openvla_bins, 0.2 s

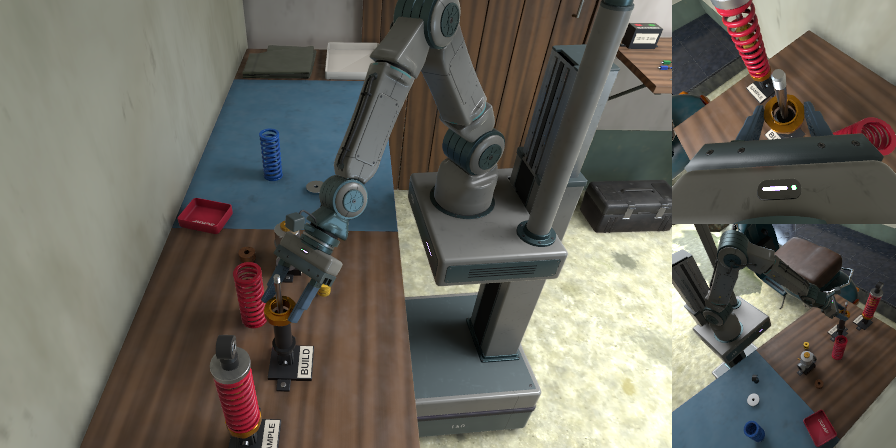R -97 145 884, -49 87 -1, -76 -43 48, 57. Base. Camera 1662, 0 -76 -65

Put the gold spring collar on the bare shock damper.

129 135 134 128 128 128 113 128 128 128
